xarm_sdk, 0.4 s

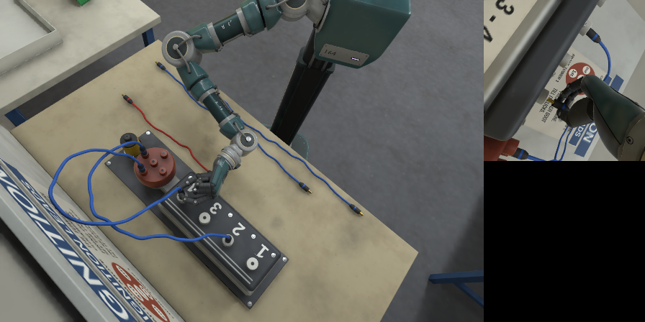R 578 -333 172, 43 -90 -6, 90 43 3, 11, tips 15 35 124, 24 60 125, 6 61 125, -11 43 56, -22 42 51. Base. Camera 808 -207 930, -43 1 -90, -22 97 12
arm.set_servo_cartesian([577.8, -333.0, 172.1, 152.3, 86.3, 88.1])
arm.set_gripper_position(94)
arm.move_thumb(15.0, 35.1, 123.9)
arm.move_index(24.5, 60.3, 125.1)
arm.move_middle(6.1, 61.1, 124.7)
arm.move_ring(-10.6, 42.9, 56.1)
arm.move_little(-22.2, 42.2, 51.0)
base.move(0.0, 0.0, 0.0)

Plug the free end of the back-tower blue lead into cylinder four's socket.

arm.set_servo_cartesian([578.6, -333.8, 164.1, 135.9, 86.3, 71.7])
arm.set_gripper_position(0)
arm.move_thumb(18.5, 61.2, 112.7)
arm.move_index(21.6, 46.2, 119.5)
arm.move_middle(5.3, 49.0, 118.9)
arm.move_ring(-10.8, 43.2, 56.0)
arm.move_little(-21.6, 41.8, 50.9)
